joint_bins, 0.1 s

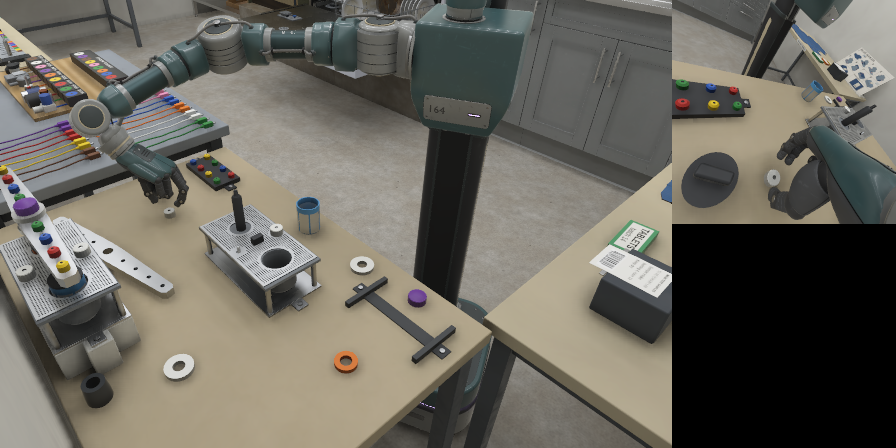R joints 88 78 -105 56 127 -101 -131, 384 -540 844, -1 0 -100, -31 95 1, 39, tips 14 20 124, 24 74 126, 7 74 126, -10 40 66, -22 40 59. Torso joints 626. Base. Camera 1062 175 1458, -73 -33 -60, -40 91 -1

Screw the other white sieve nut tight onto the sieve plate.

128 128 128 128 128 128 128 104 128 128 128 128 128 128 128 128 128 128 128 128 128 128 128 128 128 128 128
